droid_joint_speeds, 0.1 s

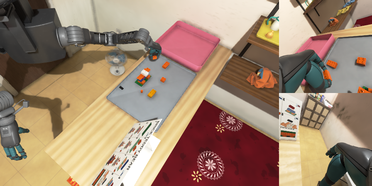R joints 96 15 -82 80 -119 84 -116, 636 10 1011, 0 0 -100, 100 0 0, 96, tips 15 -12 123, 21 106 124, 4 106 125, -13 107 122. L joints -42 36 83 115 28 -103 47, 105 767 912, -1 1 -100, 13 -99 -1, 15, tips 15 -26 124, 15 -67 125, 6 -45 63, -10 -42 56. Torso joints 228. Base. Camera 950 423 1781, -53 16 -83, 21 98 5

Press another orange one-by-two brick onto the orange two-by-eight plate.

[0.00, 0.00, 0.00, 0.01, 0.00, 0.00, 0.01, 0.00, 0.000, 0.000, 0.000, 0.000, 0.000, 0.000, 0.000, 0.000, 0.000, 0.000, 0.000, 0.000, -0.02, -0.15, 0.05, 0.35, 0.70, 0.32, -0.88, 1.00, 0.000, 0.000, 0.000, 0.000, 0.000, 0.000, 0.000, 0.000, 0.000, 0.000, 0.000, 0.000, -0.001, 0.000, 0.000, 0.00]
